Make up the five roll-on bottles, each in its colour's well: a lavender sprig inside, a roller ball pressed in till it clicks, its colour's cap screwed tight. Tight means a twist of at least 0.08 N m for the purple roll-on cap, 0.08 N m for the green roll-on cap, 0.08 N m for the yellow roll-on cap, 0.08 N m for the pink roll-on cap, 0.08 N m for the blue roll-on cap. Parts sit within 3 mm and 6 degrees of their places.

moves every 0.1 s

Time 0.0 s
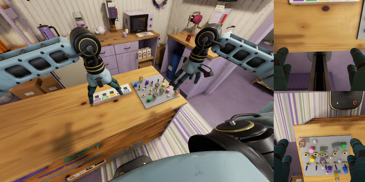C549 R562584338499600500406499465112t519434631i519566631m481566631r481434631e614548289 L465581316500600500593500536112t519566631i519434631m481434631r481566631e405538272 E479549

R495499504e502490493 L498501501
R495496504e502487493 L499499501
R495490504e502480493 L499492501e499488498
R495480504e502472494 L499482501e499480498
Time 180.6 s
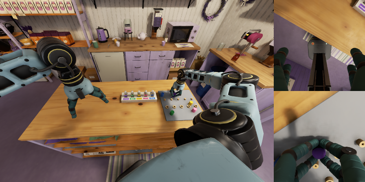C547 R583650381500600500588500453000t519492631i519507632m481508631r481489631e598563315 L451582306500600500584500554112t519566631i519434631m481434631r481566631e401538251 E467547

Rm500495500r500504500
Rm500501500r500504500
Rr500505500
R501501502i500496498m500498499r500501499
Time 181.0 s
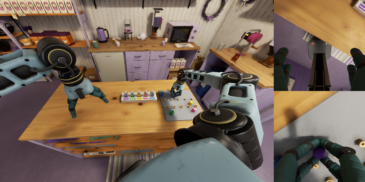C547 R583650381500600500588500453000t519494632i519507632m481508632r481493631e598563315 L451582306500600500584500554112t519566631i519434631m481434631r481566631e402538251 E467547

R501492502500499499500t500506497i500490495m500490496r500506497
R499481502500497499500t500510495i500484492m500484493r500511494
R489468502500490500500t500512494i500481490m500482491r500515492
R477459501500483500500t499510495i500484492m500486493r500513494
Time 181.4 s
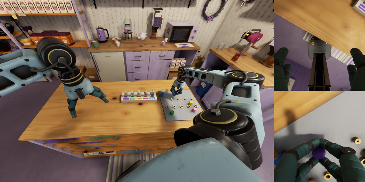C547 R582643381501600500591499458000t519495631i519506632m481505631r481493630e599561314 L451582306500600500584500554112t519566631i519434631m481434631r481566631e401538251 E467547

R461457500500478500500t499508496i500486493m500488494r500511495
R450461499500475500500t499509496i500484492m500487493r500512494
R441467500500474500500t500510495i500483491m500485492r500514493
R437473500499474500500t500511495i500482491m500484492
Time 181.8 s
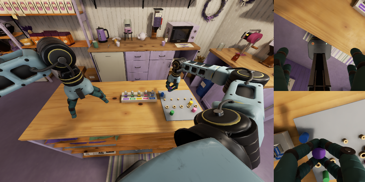C547 R567630380501600501599499484000t519495631i519506632m481505631r481493630e599559314 L451582306500600500584500554112t519566631i519434631m481434631r481566631e402538251 E467547

R434478499499474500500
R433481499499475501500e480507519
R432484499500475501500
R431487499500475501500
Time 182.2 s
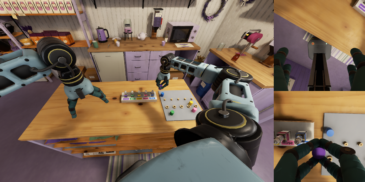C547 R546624379500600500599499511000t519495631i519506632m481504631r481493630e593562319 L451582306500600500584500554112t519566631i519434631m481434631r481566631e402538251 E467547

R430489498500474500500
R430491498500474500500
R429492499500474500500
R429494499500474500500
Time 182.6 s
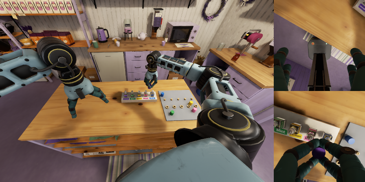C547 R524620378501600501592499538000t519495631i519506632m481504631r481493630e582566327 L451582306500600500584500554112t519566631i519434631m481434631r481566631e402538251 E467547

R429496499500474501500
R429498498500474501500
R429500498500474501500
R430502498500475500500
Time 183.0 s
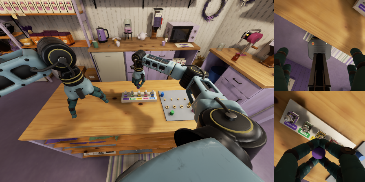C547 R501619377500600500578500563000t519495631i519506632m481504631r481493630e566568333 L451582306500600500584500554112t519566631i519434631m481434631r481566631e402538251 E467547

R431506498500475500500
R435511498500475500500
R447516499500474501500
R462518500501475501500
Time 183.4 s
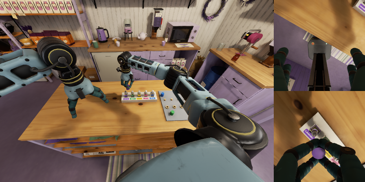C547 R482622376501600500558500582000t519495631i519505632m481504631r481493630e547569335 L451582306500600500584500554112t519566631i519434631m481434631r481566631e402538251 E467547

R479515501501482501500
hold
hold
hold
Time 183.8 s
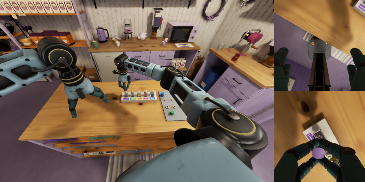C547 R478624376500600501548499588000t519495631i519505632m481504631r481493630e542570335 L451582306500600500584500554112t519566631i519434631m481434631r481566631e402538251 E467547

hold
hold
R500502502500482500500
R500502502500465500500
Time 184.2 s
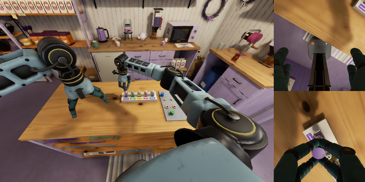C547 R478625376500600501541499591000t519495631i519505632m481504631r481493630e542570335 L451582306500600500584500554112t519566631i519434631m481434631r481566631e402538251 E467547

R500502502500451499500
R500502501500445499500
R500502501500443499500
R500503501500444500500
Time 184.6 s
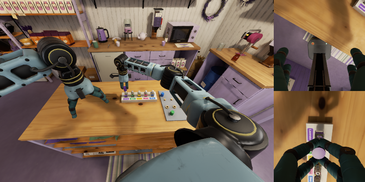C547 R478625376500600501484499599000t519495631i519505632m481504631r481493630e542569335 L451582306500600500584500554112t519566631i519434631m481434631r481566631e402538251 E467547

R500506502499452500500
R500509502499461500500
R500513503499468500500
R499517503499471500500
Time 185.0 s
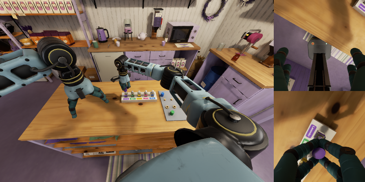C547 R478627376500600500443500582000t519495631i519505632m481504631r481493630e542569335 L451582306500600500584500554112t519566631i519434631m481434631r481566631e402538251 E467547

R499519502500473500500
R500519502500476500500
R500518502500483500500
R500516502
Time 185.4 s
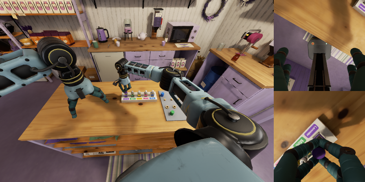C547 R478632376500600500425500566000t519495631i519506632m481504631r481493630e541571335 L451582306500600500584500554112t519566631i519434631m481434631r481566631e402538251 E467547

R500512502
hold
hold
hold
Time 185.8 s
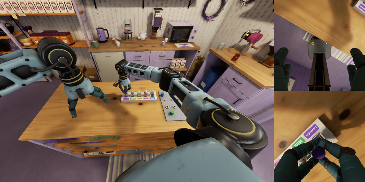C547 R478634377500600500424500565000t519495631i519505632m481504631r481493630e541571334 L451582306500600500584500554112t519566631i519434631m481434631r481566631e402538251 E467547

hold
R500504502500523500500t499512494i500480489m500483490r500517491
R500504502500547500500t499513494m500482490
R500504502499566500500
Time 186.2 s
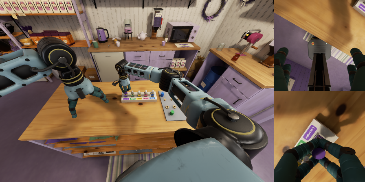C547 R478634377500600500444500583000t519495631i519505632m481504631r481493630e541572334 L451582306500600500584500554112t519566631i519434631m481434631r481566631e402538251 E467547

R500504501499574500500i500479489r500517491
R500504501499577500500
R500504501500578500500i500479488
R500504502500579500500
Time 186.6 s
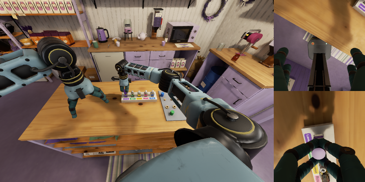C547 R478634377500600500521500598000t519495631i519505632m481504631r481493630e540573334 L451582306500600500584500554112t519566631i519434631m481434631r481566631e402538251 E467547

R500504502500579500500
R500504502499579500500
R500504501499578500500
R500504501500578500500
